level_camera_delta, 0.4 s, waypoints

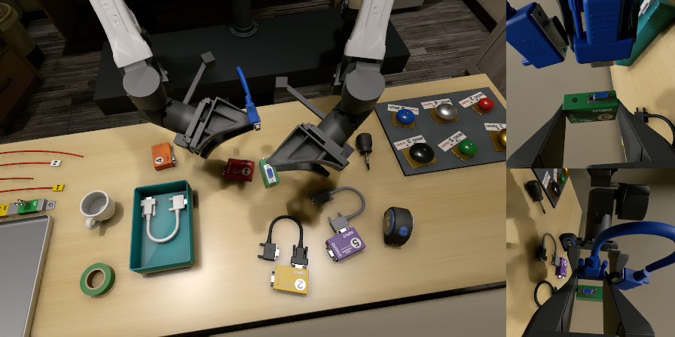R -28 420 332, 92 18 -36, 5 -94 -33, 33. L 9 437 251, -69 21 -69, -6 94 34, 64. Camera 609, -5 87 48, 100 6 0

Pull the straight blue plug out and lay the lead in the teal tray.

R516478557497470493490 L569531454506465491490
